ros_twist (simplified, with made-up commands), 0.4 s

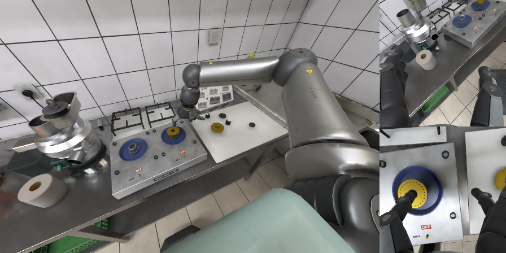R 606 -212 999, 37 -3 -93, -2 -100 2, 102, tips 0 -60 145, 23 102 129, 0 59 147, -23 103 129. L 279 478 1159, 73 -46 -51, -65 -70 -30, 126, tips 0 76 145, 23 -74 147, 0 -74 147, -23 -74 147. Base. Head -24 45. Camera 127 -31 1472, 65 -28 -71, -40 -92 0

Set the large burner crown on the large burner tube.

right_twist: {linear: {x: 0.003, y: -0.222, z: -0.080}, angular: {x: 0.00, y: -0.02, z: -0.53}}
right_gripper: {position: 0.103}
right_thumb: {thumb_x: 0.000, thumb_y: 0.000, thumb_z: 0.000}
right_index: {index_x: 0.000, index_y: 0.000, index_z: 0.000}
right_middle: {middle_x: 0.000, middle_y: 0.000, middle_z: 0.000}
right_ring: {ring_x: 0.000, ring_y: 0.000, ring_z: 0.000}
left_twist: {linear: {x: 0.000, y: -0.001, z: 0.000}, angular: {x: 0.00, y: 0.00, z: 0.00}}
left_gripper: {position: 0.126}
left_thumb: {thumb_x: 0.000, thumb_y: 0.000, thumb_z: 0.000}
left_index: {index_x: 0.000, index_y: 0.000, index_z: 0.000}
left_middle: {middle_x: 0.000, middle_y: 0.000, middle_z: 0.000}
left_ring: {ring_x: 0.000, ring_y: 0.000, ring_z: 0.000}
cmd_vel: {linear: {x: 0.000, y: 0.000}, angular: {z: 0.000}}
head: {pan: 0.00, tilt: 0.00}
